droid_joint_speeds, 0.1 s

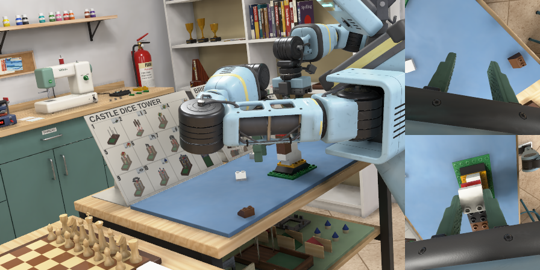R joints 143 18 -94 105 -69 88 -3, 426 -22 1000, 1 -1 -100, -100 2 -1, 31. L joints 126 56 -80 133 102 -98 -75, 374 221 955, 0 -1 -100, -45 89 -1, 48. Torso joints 356. Base. Camera -439 1209 1328, 70 -68 -23, -71 -69 -12

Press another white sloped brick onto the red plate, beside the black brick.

[-0.03, -0.02, -0.02, 0.01, -0.04, -0.03, 0.03, 1.00, -0.36, 0.81, 0.04, 0.28, -0.28, 0.13, -1.81, 0.57, 0.000, 0.000, 0.000, 0.00]
